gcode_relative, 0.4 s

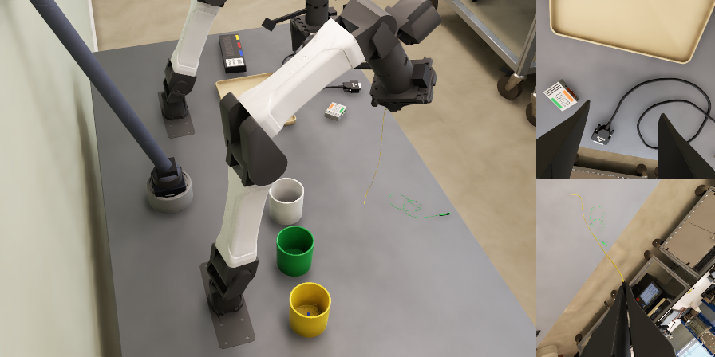R 412 -182 316, 54 11 -83, 50 76 43, 4. L 398 293 124, 3 -2 -100, -1 100 -2, 75. Camera -31 -917 977, 19 67 -72, 96 -27 0

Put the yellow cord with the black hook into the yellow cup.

T1 G91 G1 X-68.8 Y-53.1 Z49.9 A-1.2 B-9.4 C-3.2 S0.0
